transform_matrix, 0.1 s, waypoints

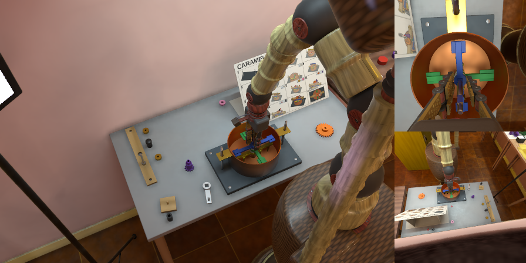R 432 -31 914, 0 0 -100, -98 22 0, 27. Camera -149 565 2067, 52 -31 -79, -59 -81 -7
matrix: -0.220 -0.976 -0.002 0.432 -0.976 0.220 0.005 -0.031 -0.004 0.003 -1.000 0.914; gripper: 0.027

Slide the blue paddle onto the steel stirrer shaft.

matrix: -0.219 -0.976 -0.001 0.431 -0.976 0.219 0.003 -0.031 -0.003 0.001 -1.000 0.915; gripper: 0.040
